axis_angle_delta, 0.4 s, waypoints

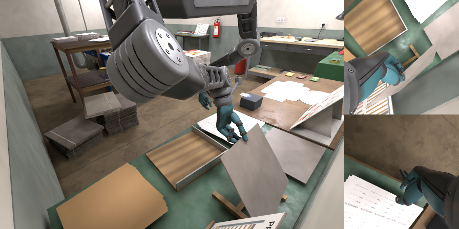R 214 -351 895, -82 3 -57, 56 -12 -82, 13, tips 15 26 125, 16 66 125, 6 43 74, -10 41 66. L -225 9 1079, -88 0 -47, -47 -1 88, 0, tips 17 -47 122, 23 -64 124, 6 -62 124, -10 -43 56. Base. Camera -438 484 1465, 67 -53 -51, -64 -77 -4

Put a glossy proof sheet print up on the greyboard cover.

right position: -0.5 -0.1 -1.0; rotation: 0.00 -0.60 -0.80 0.8; gripper: 0.5; thumb: 0.0 0.3 0.0; index: -0.1 -0.2 0.0; middle: 0.0 0.0 0.0; ring: 0.0 0.0 0.0
left position: 8.4 0.9 3.2; rotation: 0.00 0.22 -0.98 2.4; gripper: 0.0; thumb: 0.0 -1.3 -0.6; index: 0.0 0.3 -0.1; middle: -0.1 0.9 -0.4; ring: 0.0 0.0 0.0
base: 0.0 0.0 0.0
